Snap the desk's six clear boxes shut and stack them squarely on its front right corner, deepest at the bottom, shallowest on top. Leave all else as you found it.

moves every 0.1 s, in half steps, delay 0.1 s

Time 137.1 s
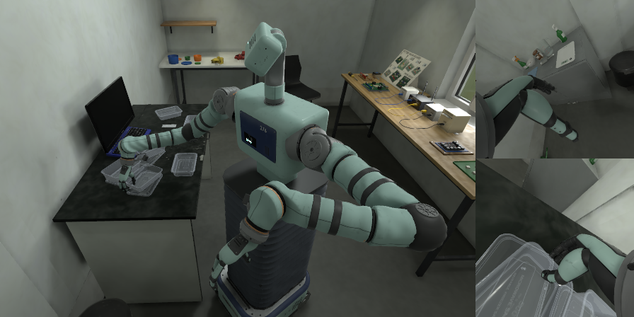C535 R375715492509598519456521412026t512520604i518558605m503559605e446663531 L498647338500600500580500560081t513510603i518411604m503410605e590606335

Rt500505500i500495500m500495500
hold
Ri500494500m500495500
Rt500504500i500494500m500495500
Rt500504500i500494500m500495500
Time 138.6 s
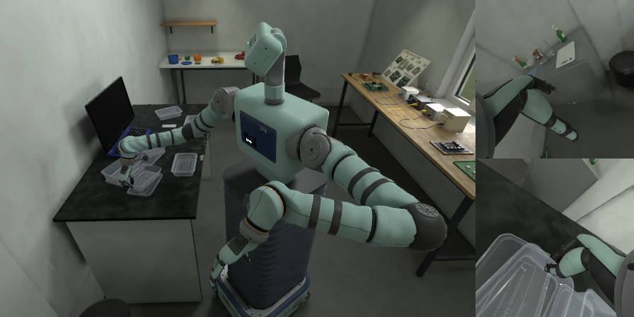C535 R375715492509598519456521412000t512533604i518542605m503544605e446663531 L498647338500600500580500560081t513510603i518411604m503410605e590606335

R502494500m501495498
R502490500
R502478502
R504464506
R511454519
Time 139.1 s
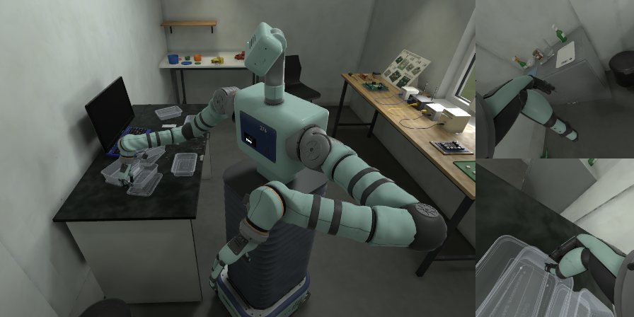C535 R375711492509598519456521412000t513533604i520540605m504544605e446662533 L498647338500600500580500560081t513510603i518411604m503410605e590606335

R518446537e512488537
R524446558
R531450576
R537454588t503516494i496491496m500494497
R540458593
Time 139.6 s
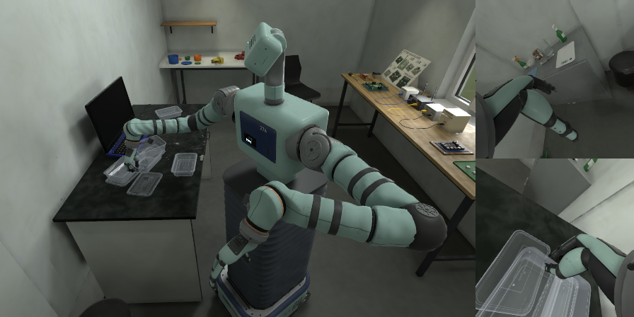C535 R382697509508598519456520412000t513533604i520540605m504544605e454657548 L498647338500600500580500560081t513510603i518411604m503410605e590605335

R540462593e545474557
R540464593e545476551
R540468595e547476547
R542478597e548478541
R544488599e550482535
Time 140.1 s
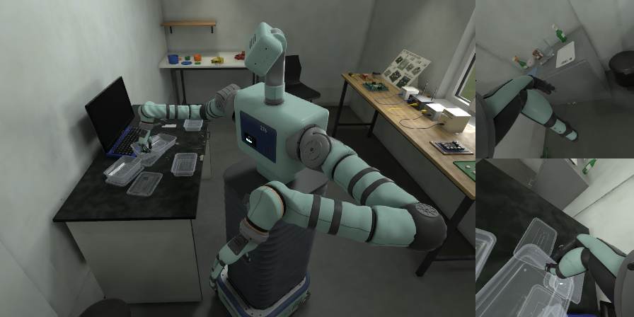C535 R393689535508598518456520412000t513533604i517542605m504543605e467650563 L498647338500600500580500560081t513510603i518411604m503410605e590606335

R544498601e548490527
R542502601
R542506599
R542510597
R542516595
